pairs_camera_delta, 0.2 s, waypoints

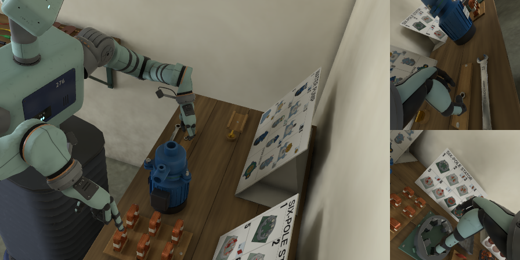R -192 178 787, -8 74 66, 92 31 -24, 61, tips 13 -11 103, 13 89 104, 5 36 62. L -29 18 1338, -7 73 67, -42 -64 65, 14, tips 14 -21 90, 14 -58 92, 5 -37 63. Base. Camera 938, 8 -74 -67

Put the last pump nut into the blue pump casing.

R: grip=-1 thumb thumb_x=+0 thumb_y=+1 thumb_z=+0 index index_x=+0 index_y=+0 index_z=+0 middle middle_x=+0 middle_y=+0 middle_z=+0 | L: position x=+0 y=+0 z=+0 rotation rx=+0.7 ry=-6.1 rz=-5.8 grip=+1 index index_x=+0 index_y=+0 index_z=+0 middle middle_x=+0 middle_y=+0 middle_z=+0 | base forward=+0 left=+0 turn_left=+0.0
